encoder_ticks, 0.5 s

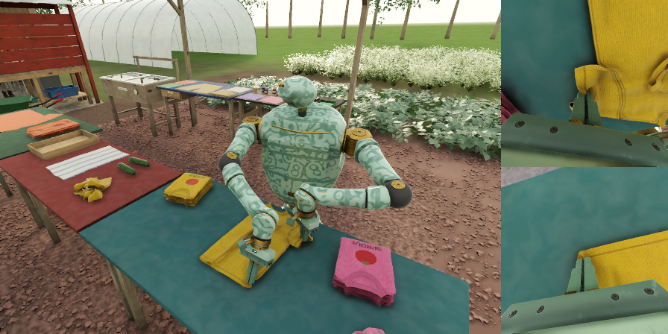R joints 96 -1 -110 58 88 -74 103, 658 -6 22, 45 -8 -89, -21 -98 -2, 2. L joints 91 34 -98 118 109 -100 75, 401 114 32, -5 1 -100, -64 -76 2, 3. Torso joints 261. Base. Camera 1204 252 786, -80 -37 -48, -41 91 -2
3136,2035,800,2704,3054,1203,3220,2,3079,2436,937,3386,3293,911,2905,3,261,0,0,2048

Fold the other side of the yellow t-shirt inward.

3161,2098,813,2794,3038,1223,3249,0,3170,2365,920,3345,3450,879,3028,2,261,0,0,2048
